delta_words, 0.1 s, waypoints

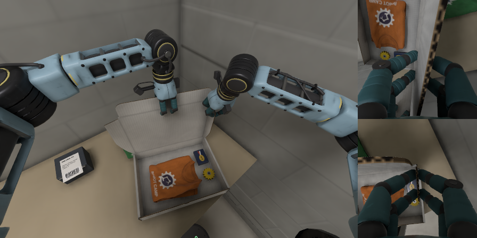R 131 382 378, -6 92 38, 98 -1 18, 0, tips 18 -6 131, 19 6 130, -19 8 131, -19 -4 131. L -45 364 360, 0 100 0, -37 0 93, 0, tips 18 8 130, 19 -5 130, -19 -8 130, -19 4 130. Base. Head -3 49. Camera 677, 0 75 66, 100 0 0

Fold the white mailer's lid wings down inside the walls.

R right 6 away 1 ccw 11t500524486i500469478m500464473r500532477 L left 1 down 2 away 1 tipaway 0t500477487i500530479m500537470r500475483 B500500500 E497500
